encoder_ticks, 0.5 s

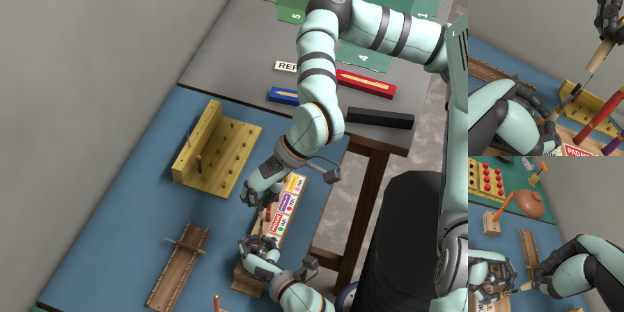R joints 113 26 -73 103 95 -90 100, 429 136 1036, 1 0 -100, 84 55 1, 0, tips 13 33 104, 18 43 105, 4 49 106. L joints 14 64 -33 131 4 -18 142, 433 130 913, 17 -96 -23, -98 -18 2, 0, tips 15 -29 90, 16 -47 91, 5 -37 54. Torso joints 205. Base. Camera 319 777 1999, 15 -60 -78, -97 -24 0
3330,2349,1214,3225,3128,1028,3181,0,13,33,104,18,43,105,4,49,106,2212,2781,1676,3541,2094,1843,3663,0,15,-29,90,16,-47,91,5,-37,54,205,0,0,2048

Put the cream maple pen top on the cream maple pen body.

3315,2359,1191,3302,3020,1028,3262,0,12,39,102,17,42,104,4,43,103,2212,2782,1677,3541,2094,1843,3663,0,15,-32,89,16,-43,89,5,-37,54,205,0,0,2048
